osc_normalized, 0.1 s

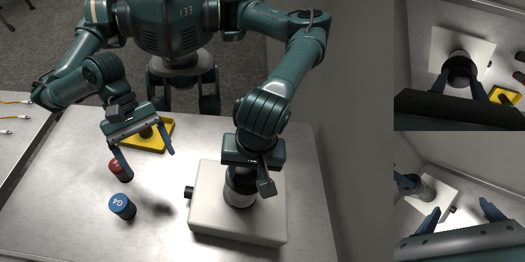R 557 -23 282, 54 31 -78, 51 -86 0, 91. L 584 188 254, 0 1 -100, -18 -98 -1, 48. Base. Camera 788 102 711, -58 -4 -81, 1 100 -6

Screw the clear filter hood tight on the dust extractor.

[0.000, 0.000, 0.000, 0.000, 0.000, 0.000, -0.65, 0.000, 0.000, 0.000, -0.004, -0.002, -0.355, 0.31, 0.000, 0.000, 0.000]
